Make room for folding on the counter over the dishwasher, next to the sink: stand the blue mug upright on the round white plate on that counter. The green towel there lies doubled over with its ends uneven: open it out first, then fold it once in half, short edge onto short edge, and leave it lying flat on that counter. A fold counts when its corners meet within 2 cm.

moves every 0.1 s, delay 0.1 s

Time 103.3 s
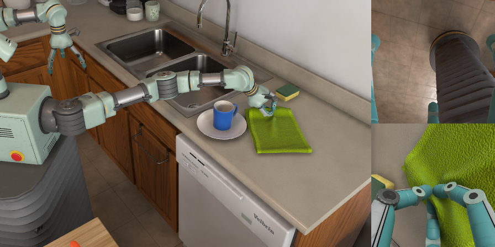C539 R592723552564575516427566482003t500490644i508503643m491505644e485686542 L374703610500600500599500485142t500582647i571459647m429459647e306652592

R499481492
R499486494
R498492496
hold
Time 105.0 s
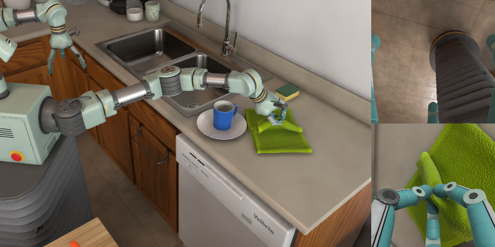C539 R593712517563576514425565485003t500490644i508503643m491505644e490677530 L374703610500600500599500485142t500582647i571459647m429459647e306652592

R499499436500503501500
R499501435499504501500
R499502436499504501500
R500504436499504501500
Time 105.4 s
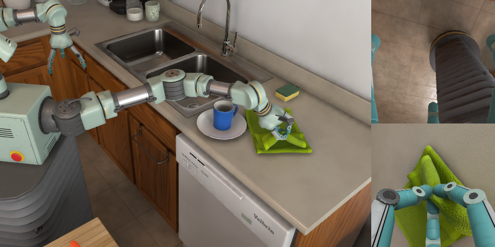C539 R592712496563577511424564488003t500490644i508503643m491505644e494676520 L374703610500600500599500485142t500582647i571459647m429459647e306652592

R500505437500503501500
R499508439500503501500
R499510441500503501500
R499512443500503501500
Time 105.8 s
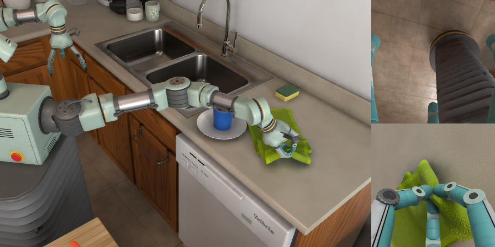C539 R592714476562578508422562490003t500490644i508503643m491505644e498676507 L374703610500600500599500485142t500582647i571459647m429459647e306652592

R499513445500503501500
R499514448500503501500
R499514452
R499514458500502500500
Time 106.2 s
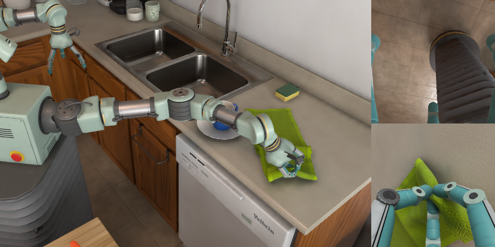C539 R592719458561579506421561493003t500490644i508503643m491505644e499679493 L374703610500600500599500485142t500582647i571459647m429459647e306652592

R499514462
R499514466500501500500
R499514468500501500500
R499512472
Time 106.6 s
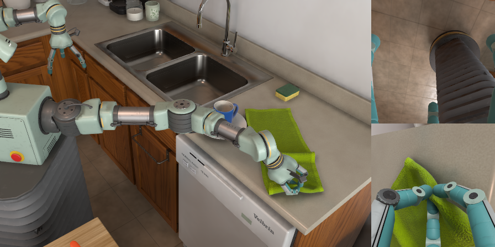C539 R592725446561579505421561494003t500490644i508503643m491505644e499682482 L374703610500600500599500485142t500582647i571459647m429459647e306652592

R498510476500501500500
R498506484
hold
hold
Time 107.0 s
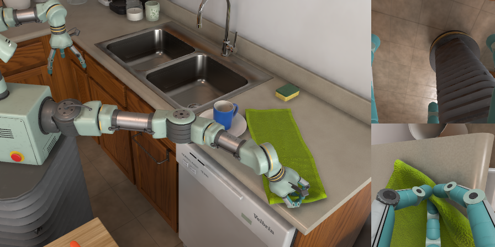C539 R591728438560579505421561494003t500490644i508503643m491505644e498684476 L374703610500600500599500485142t500582647i571459647m429459647e306652592

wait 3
Rt500515490i478489483m523487482
Rt500501497i493498494m507496494
Rt500483502i513509502m488507502
Rt500478503i520513503m481512503
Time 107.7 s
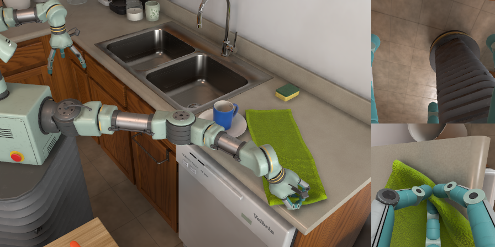C539 R591729438561579505421561494006t500488643i509503643m490505643e498684476 L374703610500600500599500485142t500582647i571459647m429459647e306652592

Rt500478503i522515504m479513503
Rt500490502i512508502m488507502
Rt500498501i504503501m496502501
Rt500501500
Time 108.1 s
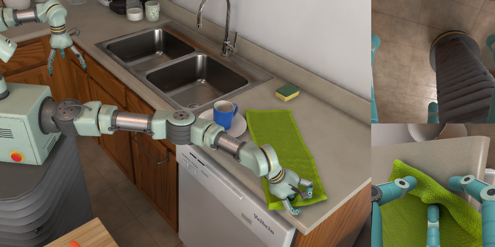C539 R591729438561579505421561494052t500466647i529517646m471517646e498684476 L374703610500600500599500485142t500582647i571459647m429459647e306652592

Ri499499500
hold
hold
hold
R499495499
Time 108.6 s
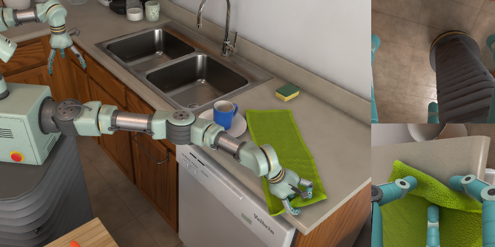C539 R591728438560579505421561494050t500467646i529517647m472516647e498684476 L374703610500600500599500485142t500582647i571459647m429459647e306652592

R499488499m499500500
R499482500
R499478503500501499500
R501480510500503497500
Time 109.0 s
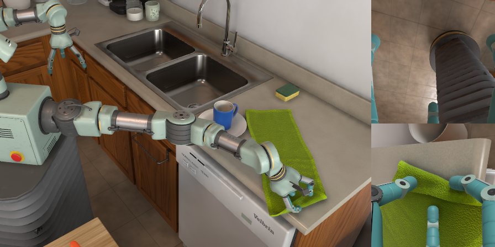C539 R592724439560580504421561494050t500467646i529516647m471516647e498684475 L374703610500600500599500485142t500582647i571459647m429459647e306652592

R505484521500507493500m501500500
R508489533500510490500
R509492542500513488500
R509494546499514487500
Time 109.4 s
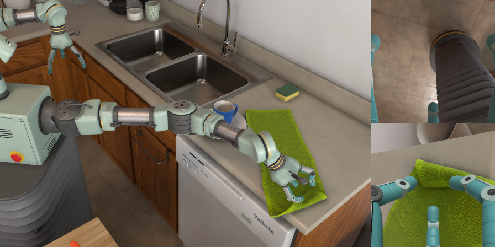C539 R595720447568573498427568501050t500467646i529516647m472516647e499680491 L374703610500600500599500485142t500582647i571459647m429459647e306652592

R509495547499514487500
R508499542499513489500
R507506534500509492500
R505513525500506495500
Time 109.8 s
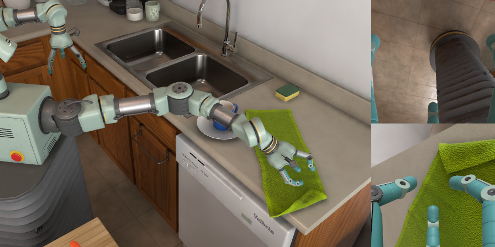C539 R599719461576563487437577510050t500467646i529516647m472516647e497679510 L374703610500600500599500485142t500582647i571459647m429459647e306652592

R504518518
R503518508
R503514494
R503509480
